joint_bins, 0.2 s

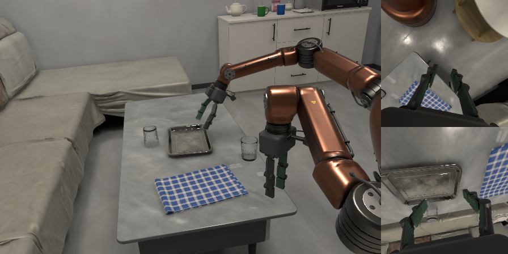R joints -8 103 20 79 116 -47 -20, 702 -739 139, 51 6 -86, -12 99 0, 105. L joints 111 33 -58 111 93 -106 47, 612 -77 215, 0 0 -100, 82 57 0, 42. Torso joints 14. Camera 939 637 786, -12 -89 -43, -98 16 -7

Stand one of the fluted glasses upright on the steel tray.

98 98 178 160 92 116 145 195 128 128 128 128 128 128 128 78 128
